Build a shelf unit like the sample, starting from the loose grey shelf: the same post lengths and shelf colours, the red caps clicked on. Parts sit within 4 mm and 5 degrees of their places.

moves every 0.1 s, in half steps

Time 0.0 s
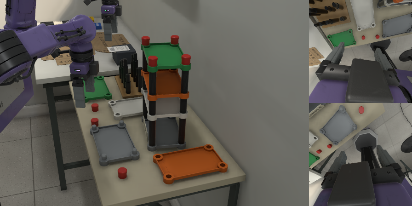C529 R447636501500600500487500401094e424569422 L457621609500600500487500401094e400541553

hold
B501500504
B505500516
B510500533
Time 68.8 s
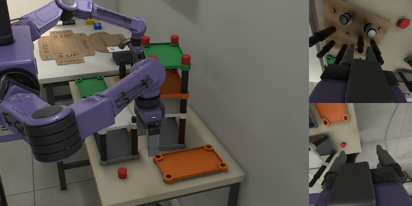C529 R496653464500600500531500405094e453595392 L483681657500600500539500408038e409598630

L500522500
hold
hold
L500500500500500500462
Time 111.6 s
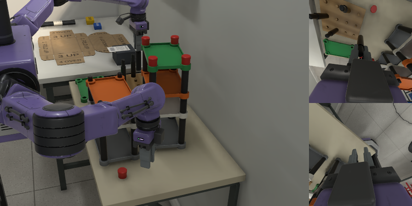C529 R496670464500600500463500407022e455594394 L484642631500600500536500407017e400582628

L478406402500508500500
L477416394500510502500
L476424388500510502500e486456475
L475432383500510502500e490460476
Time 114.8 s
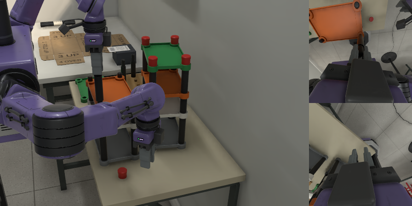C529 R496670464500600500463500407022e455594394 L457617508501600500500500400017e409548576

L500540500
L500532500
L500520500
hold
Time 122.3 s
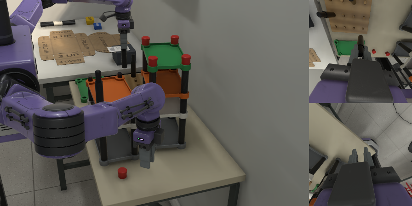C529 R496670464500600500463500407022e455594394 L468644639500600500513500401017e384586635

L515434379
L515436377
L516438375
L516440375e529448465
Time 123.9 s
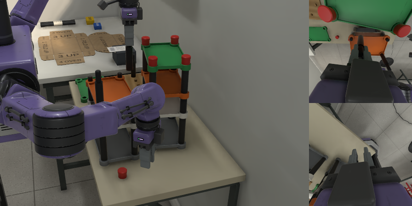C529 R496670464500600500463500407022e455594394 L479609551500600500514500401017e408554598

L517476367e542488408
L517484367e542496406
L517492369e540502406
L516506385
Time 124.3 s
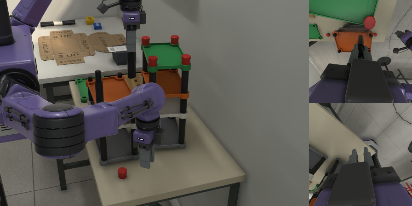C529 R496670464500600500463500407022e455594394 L482606528500600501514501401017e415553581

L514520407
L510532439
L506536467
L502526488
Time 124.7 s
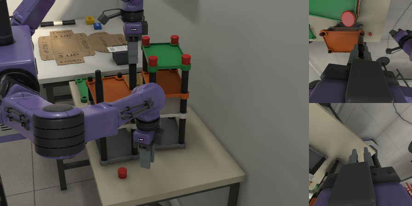C529 R496670464500600500463500407022e455594394 L484611517500600500514500401017e419555571

hold
hold
hold
L500514498
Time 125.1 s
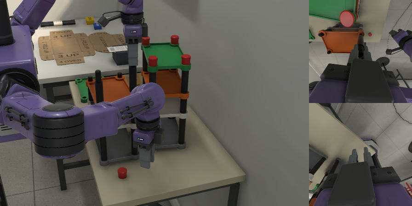C529 R496670464500600500463500407022e455594394 L484612517500600500514500401017e420555571

L502530498
L502542498
L502544500e513512508
L500538500
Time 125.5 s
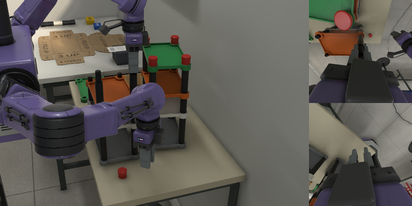C529 R496670464500600500463500407022e455594394 L484619517500600500513500401017e421556572

L500530502
L500518500
hold
L500504500
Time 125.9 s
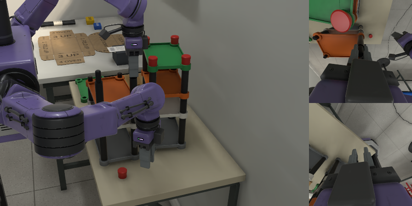C529 R496670464500600500463500407022e455594394 L484622517500600500513500401017e422557572

hold
hold
L500504500500500500521
hold
hold
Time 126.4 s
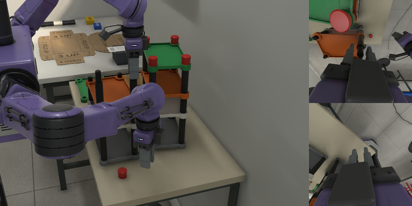C529 R496670464500600500463500407022e455594394 L484623517500600500513500401038e422557572

hold
L500486500
L500464502
L499444504
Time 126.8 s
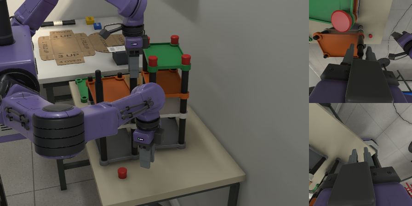C529 R496670464500600500463500407022e455594394 L484620517500600500513500401038e422557572

L499434508
L502434523
L503440547500502498500
L508448577498504498500e482492550
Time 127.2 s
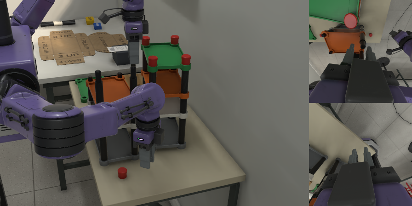C529 R496670464500600500463500407022e455594394 L485609520501600500513500401038e419554573

L511458604499506496500e479496569
L512468622499506496500e477500581
L512480630501506494500e472504582
L511488634501506494500e473508580
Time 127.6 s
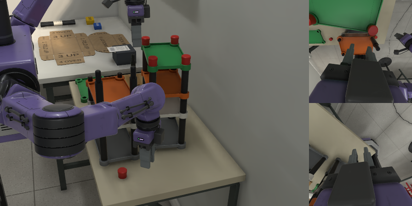C529 R496670464500600500463500407022e455594394 L487603540504600499510499400038e414554586

L514496633501508494500e473514578
L514502633501508496500e476520575
L513506635501506496500e476524573
L511512634501506496500e476528571
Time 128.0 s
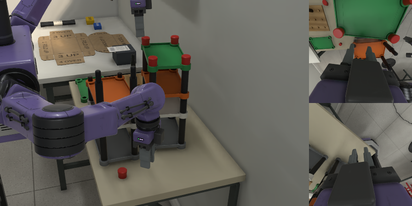C529 R496670464500600500463500407022e455594394 L489603560506600499506498400038e410557600

L512516632501506494500e477532567
L512520630501508494500e478534563
L512524630501508494500e481536559
L512528630501506494500e484538554
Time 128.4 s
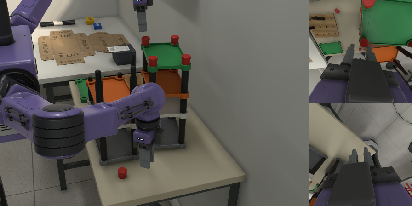C529 R496670464500600500463500407022e455594394 L491606583510600498501498400038e406563611

L512532629501506494500e484542550
L512536629501506494500e487544546
L513540627501506494500e490544543
L511546624503506494500e493544539
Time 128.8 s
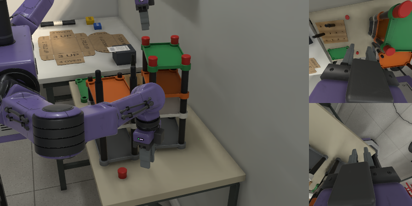C529 R496670464500600500463500407022e455595394 L493612608513599498497498400038e403570620

L512550622501506494500e496544534
L512554620501506494500e500546531
L512560618501506494500e503548527
L511568614501506494500
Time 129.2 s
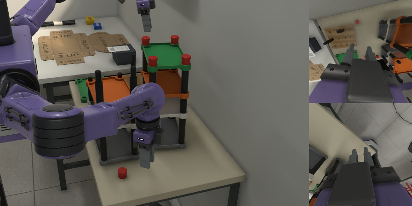C529 R496670464500600500463500407022e455595394 L495621629516599498493499400038e403578625

L510576610
L509584603501504496500
L510590596501504496500
L510600585501504494500
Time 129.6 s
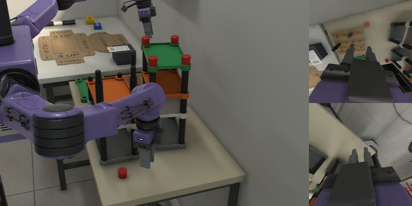C529 R496670464500600500463500407022e455595394 L497635648518598497490499401038e406587628

L508608575503504494500
L507614560
L506614542500502498500e517558505
L505600525500502498500
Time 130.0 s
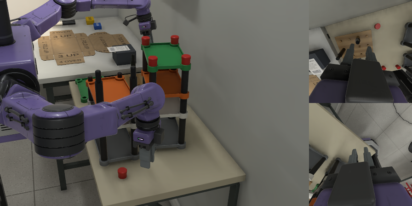C529 R496670464500600500463500407022e455595394 L498652658520598497488500401038e409596629

L504580513
L501552504
L500526500
hold
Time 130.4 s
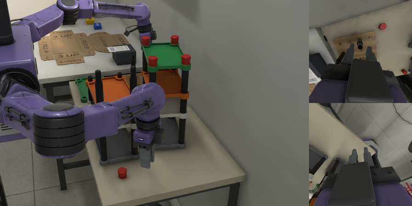C529 R496670464500600500463500407022e455594394 L498666661521598497487500401038e410601630

hold
hold
L500516500
L500534500
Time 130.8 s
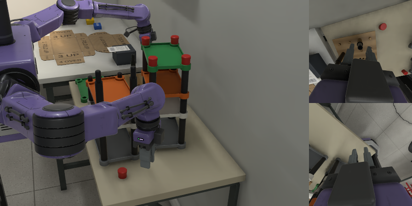C529 R496670464500600500463500407022e455594394 L498667661521598497487500401038e410601630

L500548500
L500550500
L500546500
L500538500
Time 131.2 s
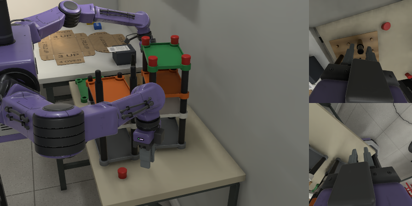C529 R496670464500600500463500407022e455594394 L498676661520598497487500401038e411604629

L500522500
hold
hold
L500500498500500500462
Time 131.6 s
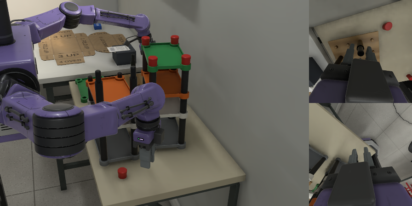C529 R496670464500600500463500407022e455594394 L498678661521598497487500401038e412605629

hold
hold
L500500500
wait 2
L500478500
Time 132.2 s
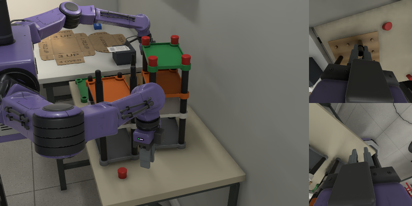C529 R496670464500600500463500407022e455594394 L498678661521598497487500401017e412605629

L498456500
L495442493
L490442480500502500500
L476440457500504500500e451468521
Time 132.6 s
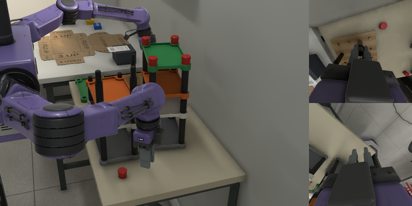C529 R496670464500600500463500407022e455594394 L497668659521598497487500401017e410601630

L464436434500508500500
L453432414500510500500
L447430403500510502500
L444432396498510502500
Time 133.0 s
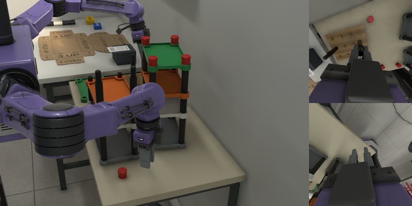C529 R496670464500600500463500407022e455594394 L490657645521598497482501402017e397595634

L445434394498512502500
L445436394498512502500
L443436394500512502500
L443436394500512502500e455488504
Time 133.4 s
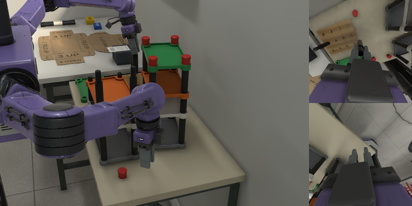C529 R496670464500600500463500407022e455594394 L481647629521598495476501403017e386590636

L443438394500512502500e461490503
L443440394498512502500
L443440392498512502500
L441440391500512502500
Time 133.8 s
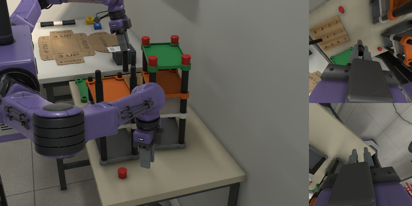C529 R496670464500600500463500407022e455594394 L470635608520598494468500405017e380588636

L441440391500512502500
L441442391500512502500
L442442389498512502500
L442444389498512502500e499464484
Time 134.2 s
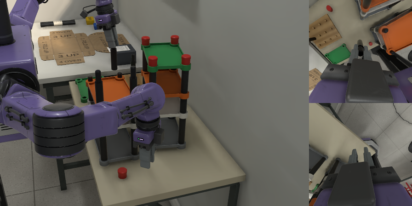C529 R496670464500600500463500407022e455594394 L462626591520598493463501407017e377583634

L442446389498512502500e502460480
L442448389500512502500e504456476
L442448389500512500500
L443454392500512500500e511454472
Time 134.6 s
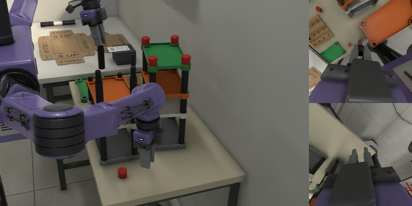C529 R496670464500600500463500407022e455594394 L450616570519598492456501410017e377575630

L446462396498512502500e519462475
L457478417498510502500e520472481
L468492441498508502500
L484500468
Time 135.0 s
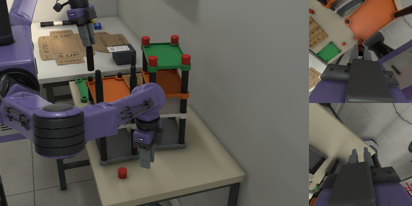C529 R496670464500600500463500407022e455594394 L443612557518598490451501413017e380569626

L492502486
hold
hold
hold
L500514498
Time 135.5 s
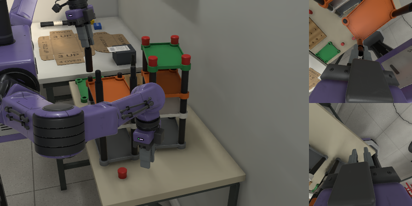C529 R496670464500600500463500407022e455594394 L443612556518598490450500413017e380569626

L501530496
L501542496
L500544498
L500538500
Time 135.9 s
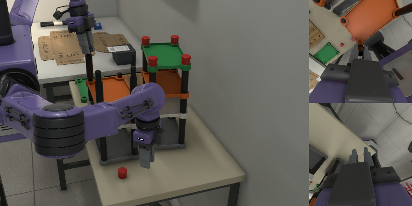C529 R496670464500600500463500407022e455594394 L443619555518598490450500413017e381570627

L498532500
L498520500
hold
hold
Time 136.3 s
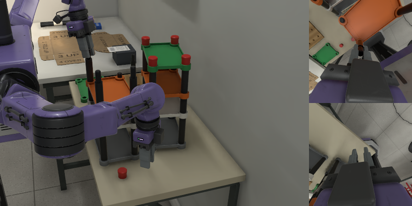C529 R496670464500600500463500407022e455594394 L443622555519598490450500413017e381571627

hold
hold
L500506500500500502521
hold
hold
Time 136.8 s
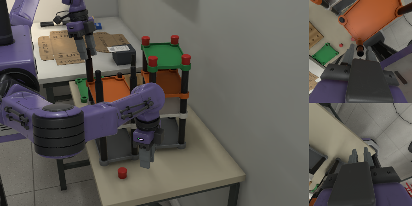C529 R496670464500600500463500407022e455594394 L443623555518598490450500413038e382571627

hold
L500486500
L500464500
L500444500e493488493
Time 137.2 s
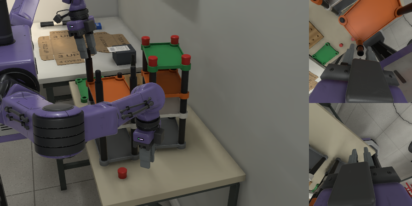C529 R496670464500600500463500407022e455594394 L443621555518598490450500413038e381570627

L500434502
L504442513500498500500
L508458532500494500500
L515482560500488500500
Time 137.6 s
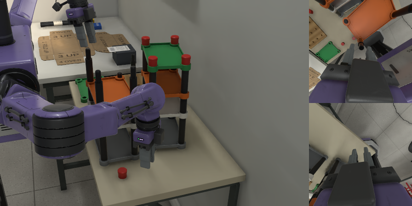C529 R496670464500600500463500407022e455594394 L443611557518598490451500413038e379569626

L522502590500482500500
L528518609500478500500
L530530620500476500500e471564537
L532538624502474500500e473564534
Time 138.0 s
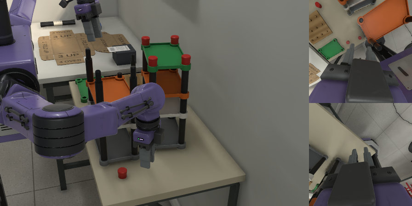C529 R496670464500600500463500407022e455594394 L448612574519598491462499408038e374577631

L532544624502474500500e476566530
L532546624502474500500
L532548622502474498500
L530550622502476500500
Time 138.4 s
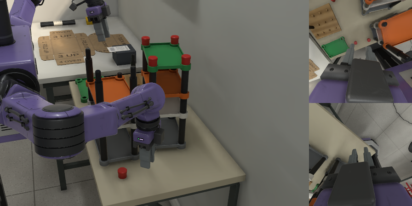C529 R496670464500600500463500407022e455595394 L453619593520598494475499403038e370588636

L530552622502476500500
L530554622502476500500
L530554622502474498500
L530556620502474498500
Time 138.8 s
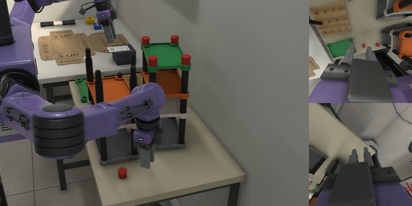C529 R496670464500600500463500407022e455595394 L458629616520598497491499400038e368594638

L530556620502476498500
L530556620502476500500
L530558620502476500500
L530558620502476498500
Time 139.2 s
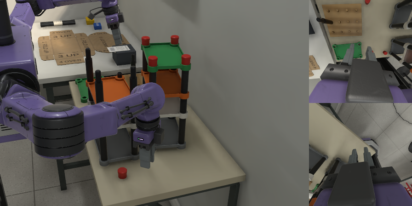C529 R496670464500600500463500407022e455595394 L463637634520598500503499400038e369597638

L531558618502476498500
L531558618502476498500e536506503
L531560618500476498500e545502500
L531562618500476498500e553500498
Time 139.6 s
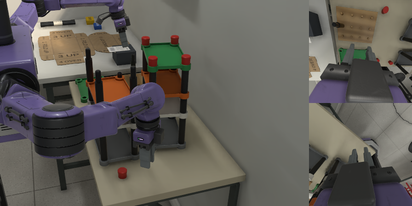C529 R496670464500600500463500407022e455594394 L469649657520598503519499402038e375597639

L531562618502476498500e562500495
L530562611502476498500e569504493
L527560605502478498500e575514492
L524556590502482498500
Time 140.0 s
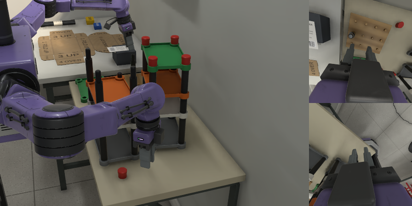C529 R496670464500600500463500407022e455595394 L473659676519598506533499405038e387597638

L518546566502486498500
L513532541
hold
hold
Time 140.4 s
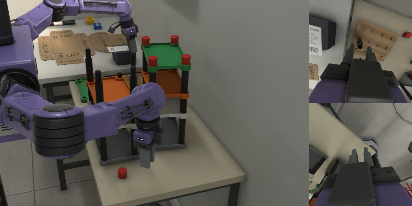C529 R496670464500600500463500407022e455595394 L475666685519598507538499408038e395600636

hold
hold
hold
L502516500
L504534501
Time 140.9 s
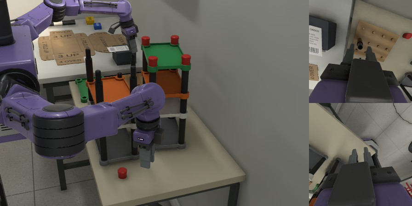C529 R496670464500600500463500407022e455594394 L476666686520598508538500408038e395601636

L502548500
L502552500
L500546500
L500538500
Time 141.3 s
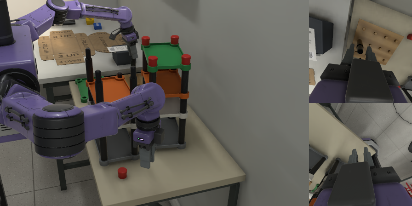C529 R496670464500600500463500407022e455595394 L476674686519598508538500408038e397603636

L500522500
hold
L500502500
L498500500500500500462
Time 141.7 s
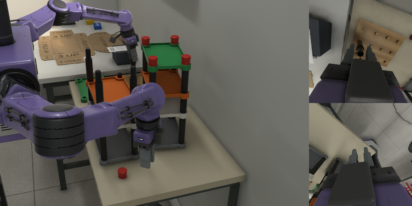C529 R496670464500600500463500407022e455595394 L476678686519598508538500408038e398604636

hold
L500500500
hold
hold
L500500500
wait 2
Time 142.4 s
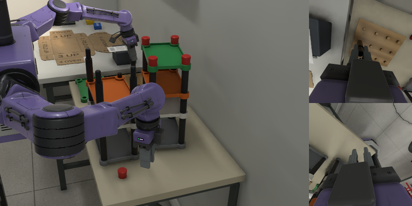C529 R496670464500600500463500407022e455595394 L476678686519598508538500408017e398604636

L500478500
L500456498
L500442490
L497442475
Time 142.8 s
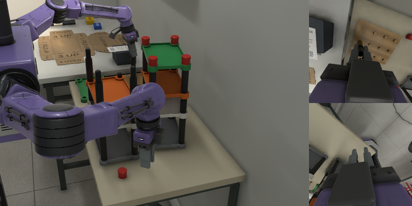C529 R496670464500600500463500407022e455594394 L476671685520598508538500408017e396602636

L496440448e458474508
L494436424e445474510
L494432401
L494430389
